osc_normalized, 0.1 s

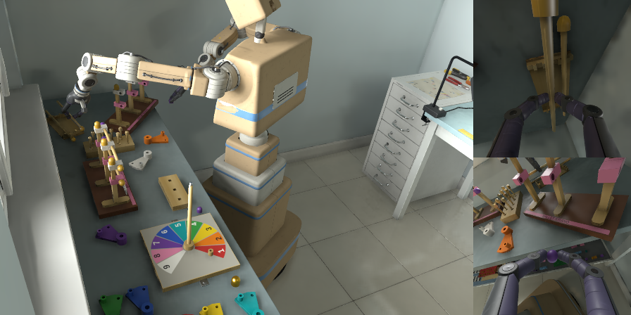R 404 90 79, 27 72 -64, 72 -59 -36, 14, tips 0 -15 146, 0 15 146. L 614 476 73, 44 10 -89, 30 92 25, 4, tips 0 10 145, 0 -11 146. Base. Camera -779 1425 1051, 42 -70 -58, -82 -57 9

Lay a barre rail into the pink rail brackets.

[0.113, -0.032, 0.042, 0.099, 0.209, -0.181, 0.99, 0.000, 0.000, 0.000, 0.000, 0.000, 0.000, -0.107, 0.057, 0.061, -0.007, 0.017, -0.109, 0.99, 0.000, 0.000, 0.000, 0.000, 0.000, 0.000, 0.000, 0.000, 0.000]
